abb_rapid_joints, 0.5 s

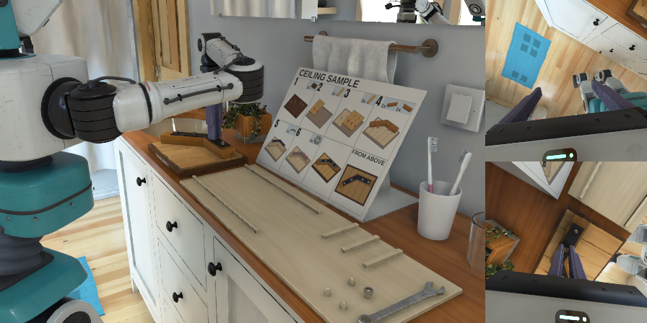R joints 95 37 -84 83 93 -100 151, 525 -211 75, 0 0 -100, -97 25 0, 13. L joints 156 68 -116 121 -51 108 -125, 290 300 223, 0 0 -100, 0 -100 0, 128. Torso joints 346. Base. Camera -497 -796 439, 84 41 -36, 43 -90 -1
T_ROB_R: MoveAbsJ [95.3,36.9,-84.1,83.1,93.2,-99.7,151.3], vmax, fine, tool0;
T_ROB_R: g_MoveTo 12.8;
T_ROB_L: MoveAbsJ [155.5,67.5,-115.8,121.2,-51.0,108.0,-125.2], vmax, fine, tool0;
T_ROB_L: g_MoveTo 128.0;
Set_torso [346.0];
Set_base [0.0,0.0,0.0];

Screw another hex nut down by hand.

T_ROB_R: MoveAbsJ [94.9,36.8,-83.4,83.0,92.8,-100.2,145.2], vmax, fine, tool0;
T_ROB_R: g_MoveTo 18.8;
